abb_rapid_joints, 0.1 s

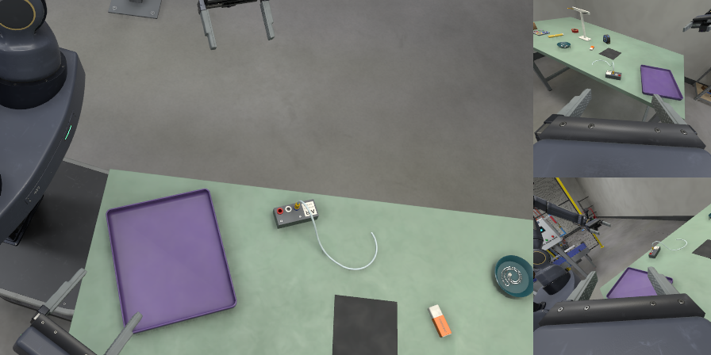R joints 36 24 2 96 49 85 69, 444 -261 278, 21 93 -30, 90 -30 -31, 92. L joints 35 24 -4 102 57 67 52, 477 300 227, 49 -76 -42, -82 -57 7, 110. Torso joints 534. Camera 650 -353 1050, -5 41 -91, 96 28 8
T_ROB_R: MoveAbsJ [35.7,24.3,1.8,96.4,48.6,85.0,68.6], vmax, fine, tool0;
T_ROB_R: g_MoveTo 91.8;
T_ROB_L: MoveAbsJ [35.4,23.6,-3.6,102.5,57.4,66.6,51.8], vmax, fine, tool0;
T_ROB_L: g_MoveTo 110.0;
Set_torso [533.6];

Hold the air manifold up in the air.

T_ROB_R: MoveAbsJ [33.3,22.7,2.2,95.1,45.1,84.5,69.1], vmax, fine, tool0;
T_ROB_R: g_MoveTo 51.8;
T_ROB_L: MoveAbsJ [30.3,27.0,-2.3,101.7,57.6,58.8,53.1], vmax, fine, tool0;
